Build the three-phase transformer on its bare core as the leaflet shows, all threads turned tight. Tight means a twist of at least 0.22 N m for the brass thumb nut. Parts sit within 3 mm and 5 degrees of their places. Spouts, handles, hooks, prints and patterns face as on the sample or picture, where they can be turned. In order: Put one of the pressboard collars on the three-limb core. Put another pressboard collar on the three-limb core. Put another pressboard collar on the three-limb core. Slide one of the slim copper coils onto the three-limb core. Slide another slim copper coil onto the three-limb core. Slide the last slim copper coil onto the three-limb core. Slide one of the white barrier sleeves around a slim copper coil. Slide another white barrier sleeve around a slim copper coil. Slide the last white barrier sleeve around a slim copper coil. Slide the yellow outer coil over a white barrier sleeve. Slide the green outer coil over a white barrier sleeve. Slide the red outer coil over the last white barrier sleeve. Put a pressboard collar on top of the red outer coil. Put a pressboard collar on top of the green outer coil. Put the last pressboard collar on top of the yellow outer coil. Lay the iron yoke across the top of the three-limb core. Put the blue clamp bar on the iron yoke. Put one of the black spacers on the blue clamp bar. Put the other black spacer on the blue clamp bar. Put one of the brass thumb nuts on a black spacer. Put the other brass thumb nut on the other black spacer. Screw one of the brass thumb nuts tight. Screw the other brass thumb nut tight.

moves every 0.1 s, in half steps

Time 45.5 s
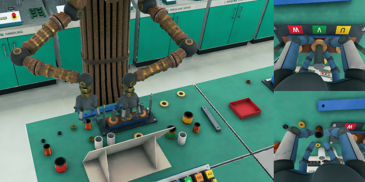C540 R440838592500600500593500462052t500464679i536500678m500536679r465500679e344760632 L500846607500600500538500593055t500537679i538501678m500462679r463500678e586751661

Lt500502500i502500500m500498500r498500500
L502498504t500503500i503500500m500497500r497500500
Lt500506500i506500500m500494500r493500500
Lt500507500i506500500m500494500r493500500
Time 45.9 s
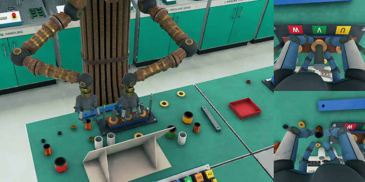C540 R440838592500600500593500462052t500464679i536500678m500536679r465500679e344760632 L500846607500600500538500593063t500541679i541501678m500459679r460500678e586751661

Li505499500m500495500r494500500
R501500502
R500514500
R498530501
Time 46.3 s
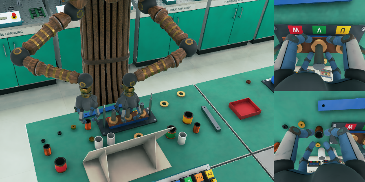C540 R440839591500600500593500462052t500464679i536500678m500536679r465500679e344761632 L500846607500600500538500593073t500546679i546500678m500454679r454500678e586751661

R498538501
R501536502t500503500i498500500m500497500r503500500
R502530504t500508500i493500500m500492500r508500500e506512499
R501522502t500512500i489500500m500489500r511500500
